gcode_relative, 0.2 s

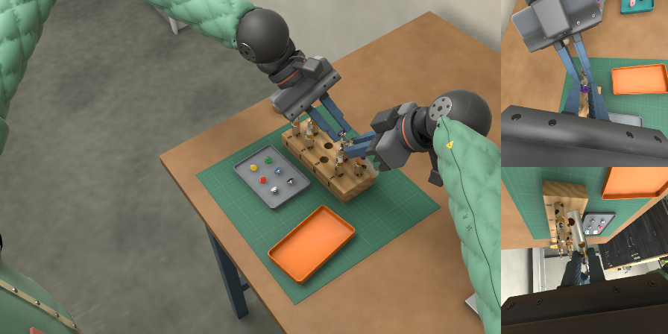R 737 64 146, -38 64 -67, -86 -51 0, 13. L 720 92 175, 34 -58 -74, -93 -7 -37, 15. Camera 365 -437 869, 21 60 -77, 89 -45 -11

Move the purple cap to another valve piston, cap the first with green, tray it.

T1 G91 G1 X0.0 Y0.1 Z0.0 A0.0 B0.0 C0.0 S0.0
T2 G91 G1 X0.0 Y0.0 Z0.2 A0.1 B0.2 C0.1 S0.0
